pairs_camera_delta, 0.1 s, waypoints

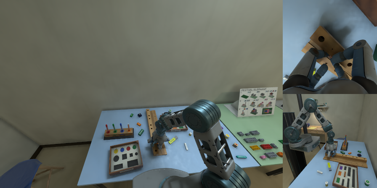R 133 399 760, 0 79 61, -8 -61 79, 10, tips 0 -14 157, 21 0 124, 0 15 158, -21 0 125. Base. Camera 1569, 0 -79 -61

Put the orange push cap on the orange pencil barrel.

position x=+0 y=-1 z=+0 rotation rx=+0.0 ry=+0.4 rz=+0.4 grip=-5 thumb thumb_x=+0 thumb_y=+1 thumb_z=+0 index index_x=+0 index_y=+0 index_z=+1 middle middle_x=+0 middle_y=-4 middle_z=-1 ring ring_x=-1 ring_y=+0 ring_z=+0 | base forward=-1 left=+0 turn_left=+0.0
